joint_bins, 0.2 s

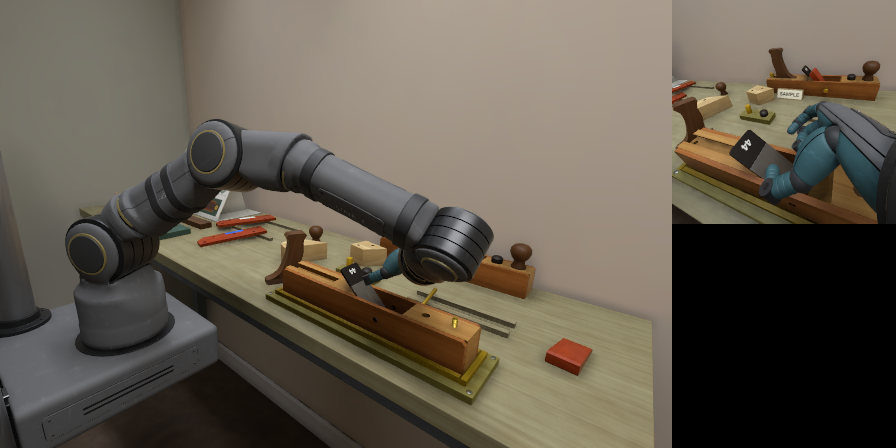R joints 61 49 -18 63 60 107 -61, 325 -335 105, -4 77 -63, 100 2 -4, 30, tips 13 10 91, 13 69 91, 5 36 62. Torso joints 499. Base. Camera -122 -622 335, 74 62 -27, 65 -76 3

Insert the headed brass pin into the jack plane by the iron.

130 130 129 121 129 131 133 95 128 128 128 128 128 128 128 128 128 128 128 128 128
